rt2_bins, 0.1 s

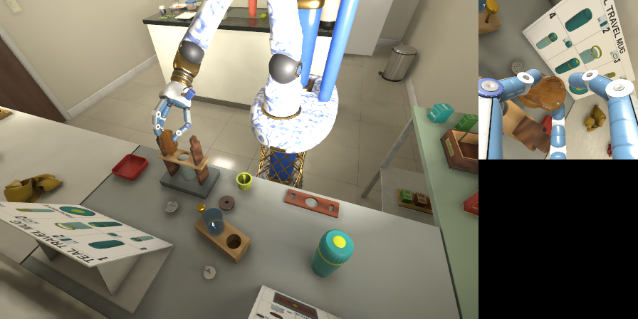R 445 -254 288, 79 -5 -62, 25 -89 39, 40, tips 0 -31 147, 20 11 144, -26 15 147. Base. Camera 799 148 679, -62 -29 -73, -37 93 -5

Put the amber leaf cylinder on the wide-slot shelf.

0 118 126 117 130 132 131 211 128 128 128 128 128 128 128 128 128 128 128 128
